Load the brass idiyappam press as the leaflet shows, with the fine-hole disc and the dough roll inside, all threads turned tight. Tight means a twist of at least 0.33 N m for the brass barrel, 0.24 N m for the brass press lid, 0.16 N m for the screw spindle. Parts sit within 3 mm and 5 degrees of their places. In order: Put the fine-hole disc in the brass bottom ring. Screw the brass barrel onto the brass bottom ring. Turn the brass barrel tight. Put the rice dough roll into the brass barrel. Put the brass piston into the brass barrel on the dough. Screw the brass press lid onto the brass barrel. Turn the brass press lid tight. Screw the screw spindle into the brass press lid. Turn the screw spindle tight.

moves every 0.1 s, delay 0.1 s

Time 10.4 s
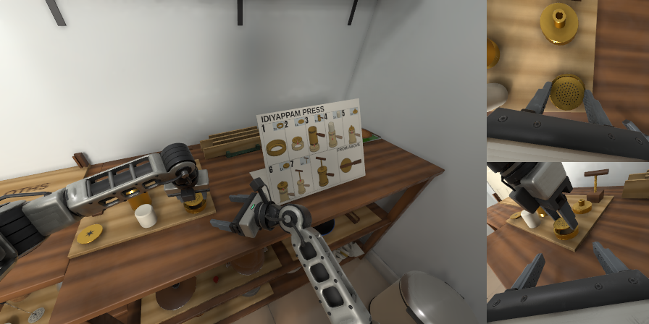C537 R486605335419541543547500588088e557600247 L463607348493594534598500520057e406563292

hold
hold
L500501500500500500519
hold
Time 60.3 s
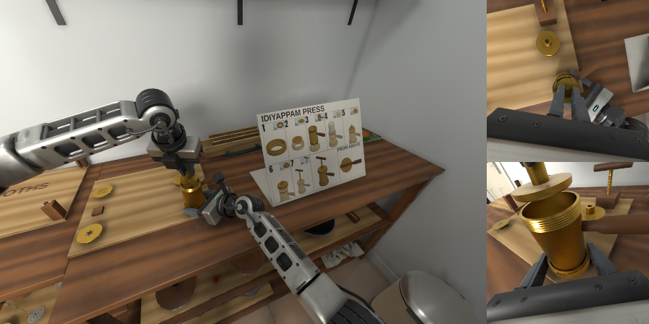C537 R462611348420541544548500588069e545592263 L464580348503596529600500491013e400540297

L500504501
L500509501
L500512501
L500514500
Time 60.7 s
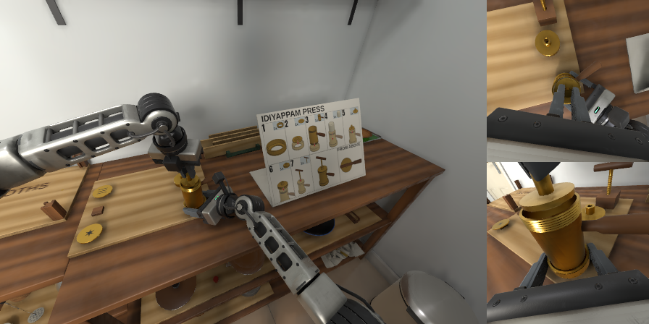C537 R462611348420541544548500588069e545592263 L464583348503596529600500491013e400541297

L500518500
L500523502
L500520503
L500512502
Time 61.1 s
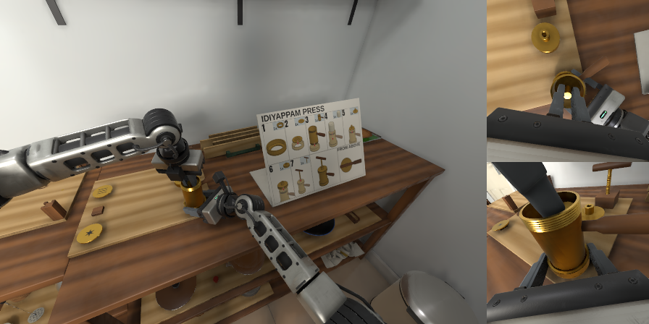C537 R462611348420541544548501588069e545591264 L464591348503596528600500491013e400543296

L500506502
L500504502500500500500
hold
hold
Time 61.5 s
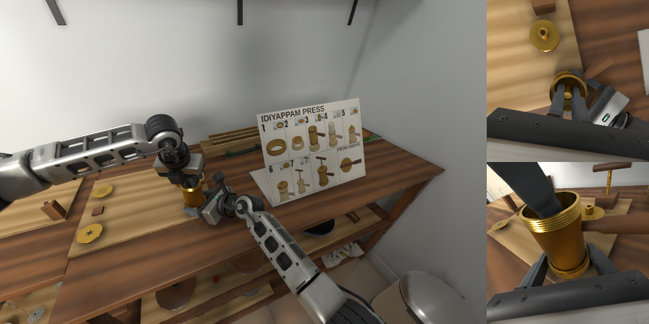C537 R462611348420541544548500588069e545592263 L464593348503596528600500491013e400545296

L500500500500500500500
L500499500
hold
hold
L500500500500500500510
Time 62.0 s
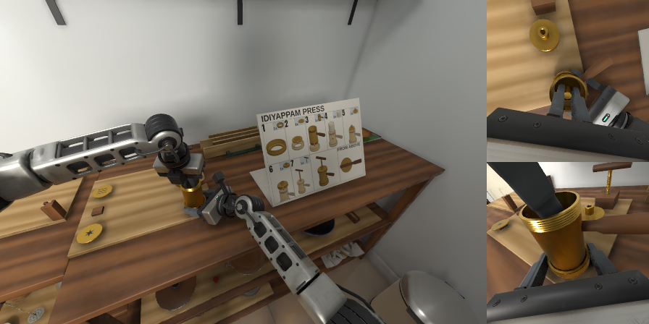C537 R462611348420541544548500588069e545592263 L464593347503596528600500491013e400545296

L500501500500500500507
L500500500
L500491501501500500500
L500480502
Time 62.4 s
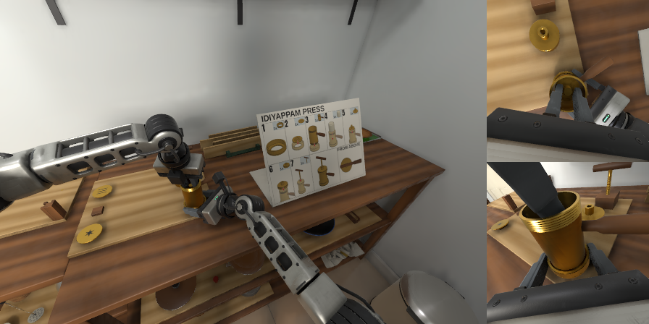C537 R462611348420541544548500588069e545592263 L464593347503596528600500491020e400545296

L498475503498492500500
L495475506495481499500
L489491517494472497500
L483512528493466496500
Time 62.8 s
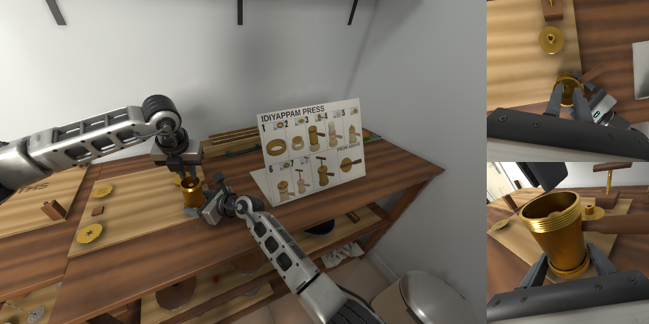C537 R462611348420541544548500588069e545592263 L463583349500597525600499505020e402541298

L479525534491463495500
L479528536492463495500
L480529535493465495500
L481528533493467495500
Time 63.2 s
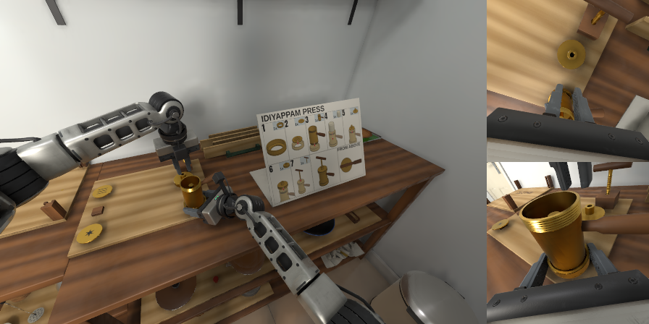C537 R462611348420541544548500588069e545592263 L454591364496599511582497557020e410544303

L485522527495473496500
L490514519497482498500
L494507510499491499500
L498503504500497500500
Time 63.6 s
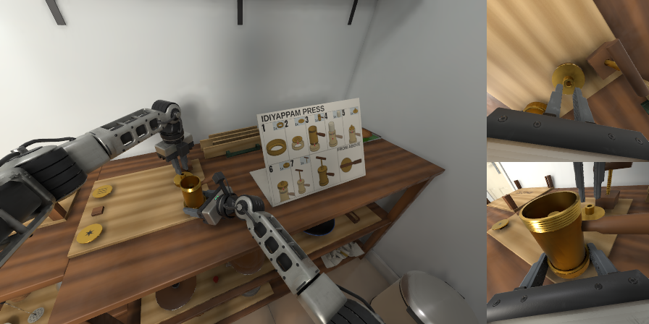C537 R462611348420541544548500588069e545592263 L448601375500600501553500585020e421546308

hold
hold
L500503499501500500540
L499506499500500500540
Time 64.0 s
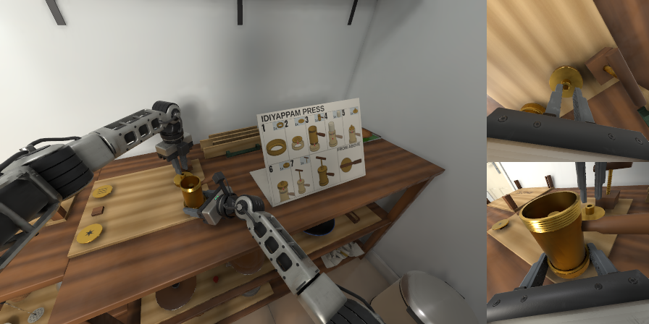C537 R462611348420541544548500588069e545592263 L447602376500600500550500586020e422546308

L499507499500500500540
L500507499500500500529
L500508499
L500509499
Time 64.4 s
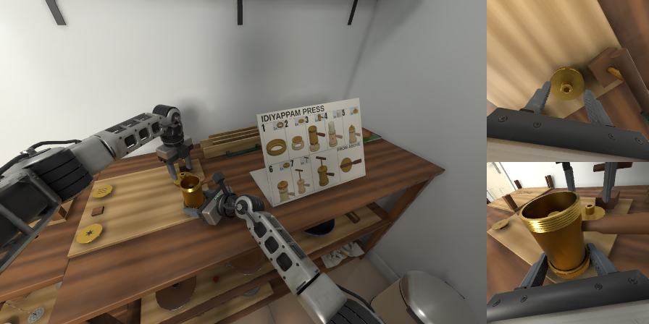C537 R462611348420541544548500588069e545592263 L447605376500600501550499586060e422547308

L500510499
L500512499
L501513499
L500512500
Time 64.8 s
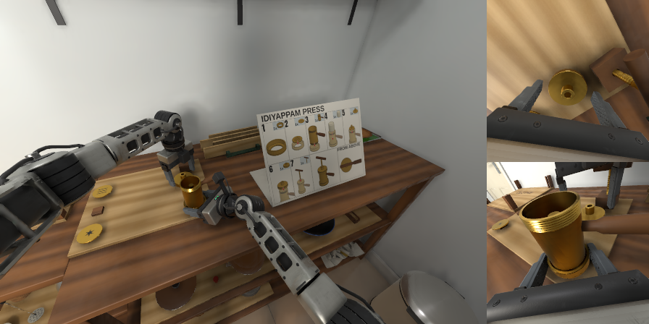C537 R462611348420541544548500588069e545592263 L447609375500600500550500586089e422549307

L500507500
hold
L500500500
hold
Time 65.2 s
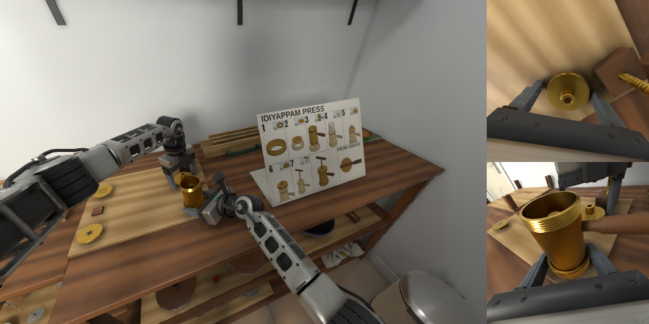C537 R462611348420541544548500588069e545592263 L447613375500600501550499586089e423551307

L499500500500500500460
L500500500500500500460
L500500500500500500460
L500500500500500500490
L500498500500500500490
L500488500500497500490
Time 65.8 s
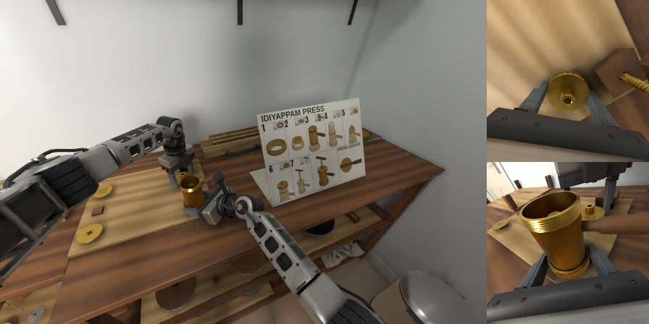C537 R462611348420541544548500588069e545592263 L447613375500600501550499586070e423551307

L500475500500494500500
L500463500500489500500
L501455500500484500500
L502455496500482500500
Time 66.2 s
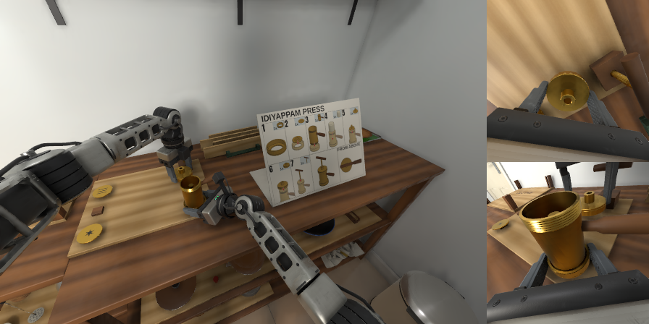C537 R462611348420541544548500588069e545592263 L447603375500600501542499591070e421547308

L504460492500483500500
L509469485500483500500
L514478477500482500500
L519487468499482500500
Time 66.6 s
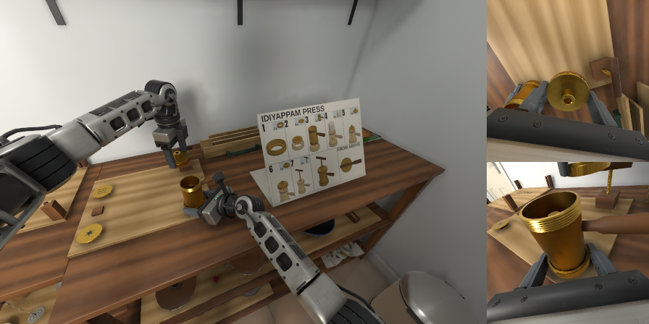C537 R462611348420541544548500588069e545592263 L449586372500600501516499599070e417541307

L522494462499482499500
L523499461499482499500
L522501463499483500500
L517505471499486500500
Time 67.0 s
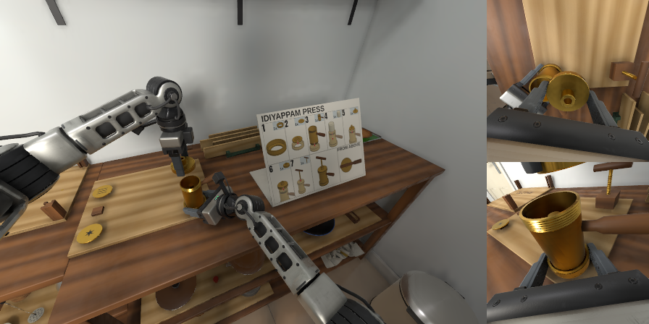C537 R462611348420541544548500588069e545592263 L458582356500600501488499599070e411544304

L511508482500490500500
L505506491500494499500
L502502497
L501500500499500500500
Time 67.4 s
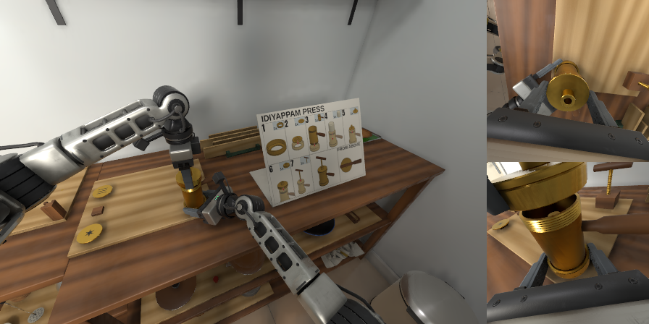C537 R462611348420541544548500588069e545592263 L463585347500600501472499596070e409547302

hold
L500499500
hold
L500503499
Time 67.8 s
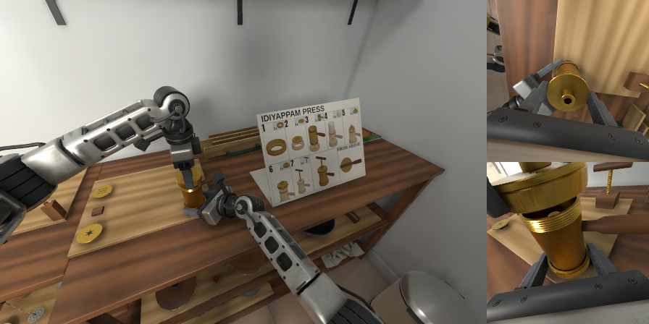C537 R462611348420541544548500588069e545592263 L464585347500600500471500596070e410547302

L500507499501500500500
L499508499
L500506500
L500504500
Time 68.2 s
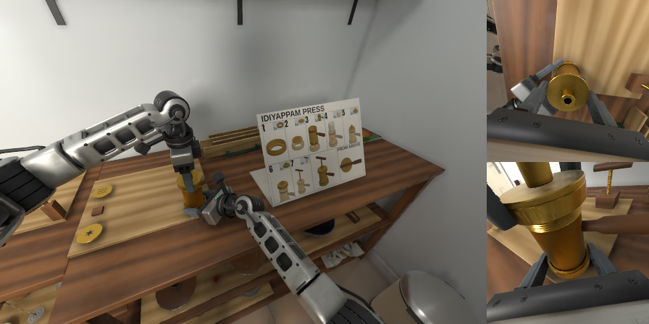C537 R462611348420541544548500588069e545592263 L463588347500600501471499596070e409548301

L500502500500504500500
L500500500500523500500
L500500500500543500500
L500500500500551501500
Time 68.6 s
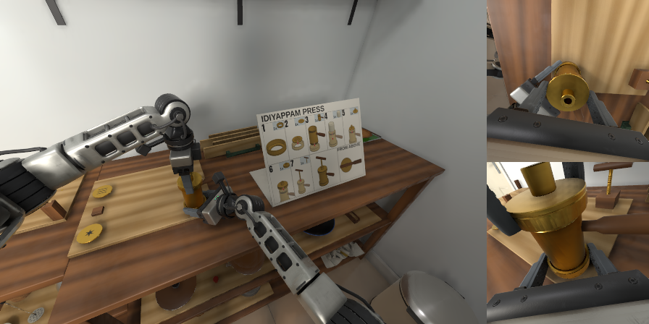C537 R462611348420541544548500588069e545592263 L464589347500600500486500599070e409548301

L500500500500553501500
L500500500500553500500
L500500500500553500500
L501500500500553501500
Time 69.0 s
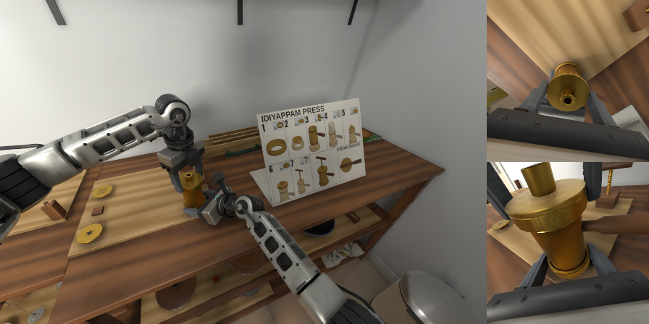C537 R462611348420541544548500588069e545592263 L464589347500600501562499579070e408546302

L501500500500553501500
L501500500500553501500
L500500500500553501500
L500500500500553501500
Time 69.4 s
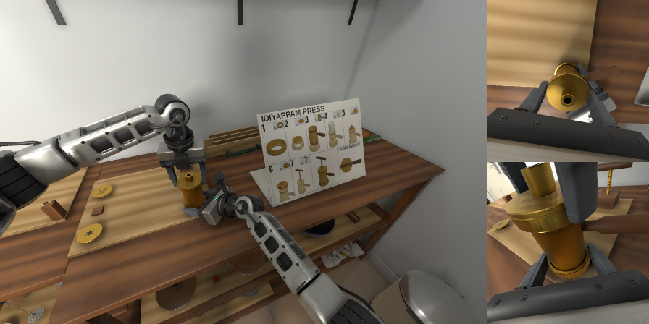C537 R462611348420541544548500588069e545592263 L464589347500600501600500509070e408545302

L501500500500553501500
L501500500500553501500
L501500500500554501500
L501500500501554501500
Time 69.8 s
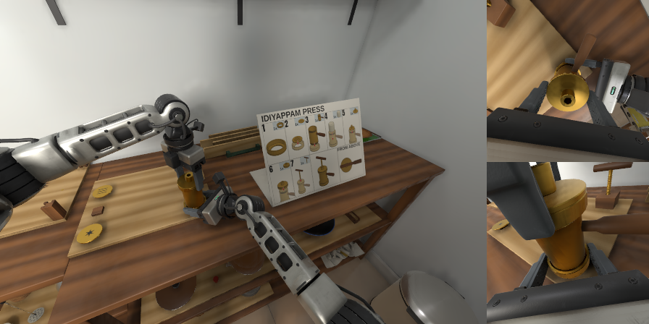C537 R462611348420541544548500588069e545592263 L464589347501600500575500434070e408543302

L501500500501553500500
L501500500501553500500
L501500500501553500500
L501500500501553500500
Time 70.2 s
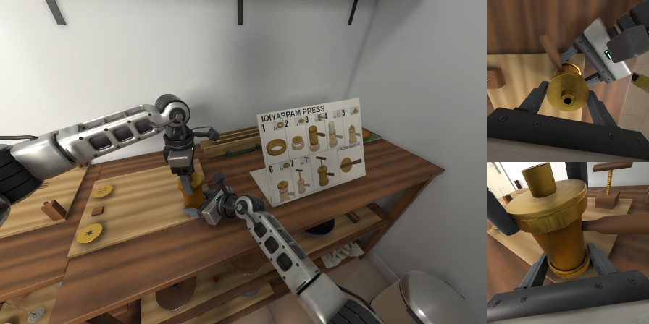C537 R462611348420541544548500588069e545592263 L464589347500600500503500400070e407542302

L501500499500553500500
L501500499500553500500
L500500499500554500500
L500500499500554500500
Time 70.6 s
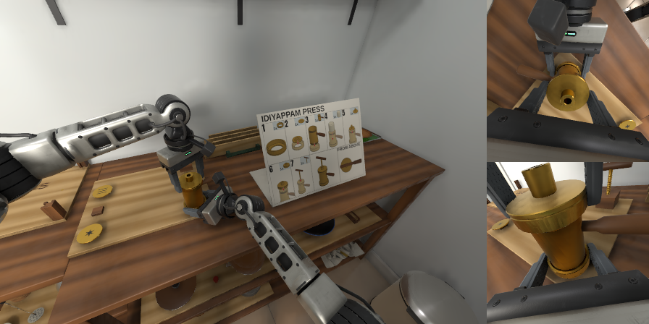C537 R462611348420541544548500588069e545592263 L464589347500600500429500429069e407541302

L500500499500553500500
L500500500500553501500
L500500500500553501500
L500500500500553501500
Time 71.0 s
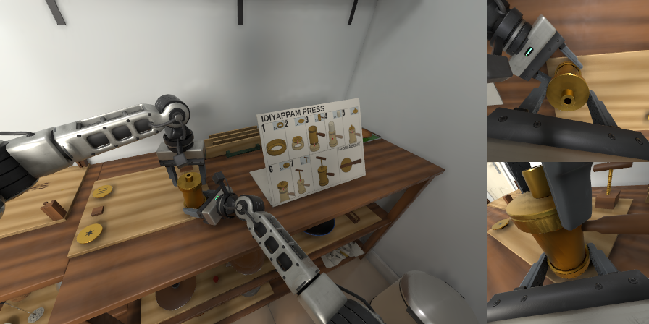C537 R462611348420541544548500588069e545592263 L464589347500600500400500504069e407540302

L500500500500549501500
L500500500500530501500
L500500500500511501500
hold
